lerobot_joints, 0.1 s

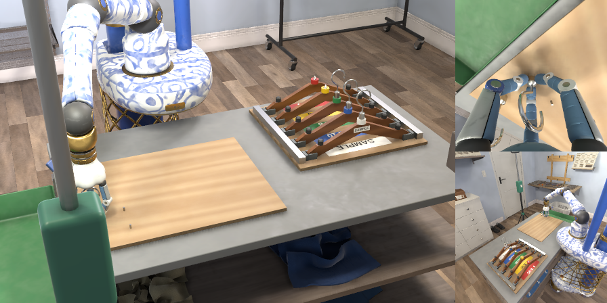R joints 39 64 22 65 -24 56 -127, 589 -270 30, 0 1 -100, -39 92 1, 14, tips 0 -14 147, 14 8 147, -13 7 147. Torso joints 480. Base. Camera 1873 -360 921, -82 28 -51, 33 94 -2
{"j1.pos": 38.7, "j2.pos": 64.0, "j3.pos": 22.4, "j4.pos": 64.9, "j5.pos": -24.2, "j6.pos": 55.7, "j7.pos": -127.1, "grip.pos": 10, "thumb_x.pos": 0.0, "thumb_y.pos": -14.2, "thumb_z.pos": 146.7, "index_x.pos": 13.7, "index_y.pos": 8.2, "index_z.pos": 146.6, "middle_x.pos": -12.6, "middle_y.pos": 7.4, "middle_z.pos": 146.9, "t1.pos": 479.8, "forward.pos": 0.0, "left.pos": 0.0, "turn_left.pos": 0.0}

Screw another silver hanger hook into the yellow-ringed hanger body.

{"j1.pos": 38.8, "j2.pos": 63.0, "j3.pos": 22.5, "j4.pos": 65.5, "j5.pos": -24.0, "j6.pos": 56.1, "j7.pos": -127.0, "grip.pos": 0, "thumb_x.pos": 0.0, "thumb_y.pos": -12.1, "thumb_z.pos": 146.4, "index_x.pos": 11.7, "index_y.pos": 6.3, "index_z.pos": 145.2, "middle_x.pos": -9.6, "middle_y.pos": 5.4, "middle_z.pos": 145.5, "t1.pos": 479.9, "forward.pos": -0.1, "left.pos": 0.1, "turn_left.pos": 0.0}
